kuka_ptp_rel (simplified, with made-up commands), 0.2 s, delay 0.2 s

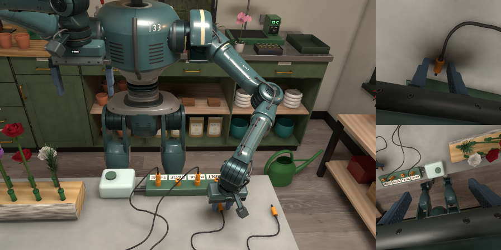R joints 126 31 -101 101 -59 92 -112, 405 -100 1229, 0 0 -100, 0 -100 0, 110. L joints 56 42 -76 76 78 -86 37, 449 274 838, -26 -3 -97, 8 -100 1, 34. Torso joints 483. Base. Camera 1048 100 1562, -82 7 -56, 6 100 4

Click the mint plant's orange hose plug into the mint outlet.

L: PTP_REL {A1 -0.05, A2 -0.02, A3 -0.02, A4 0.07, A5 -0.04, A6 0.04, A7 0.09}
L: GRIP(0.3)
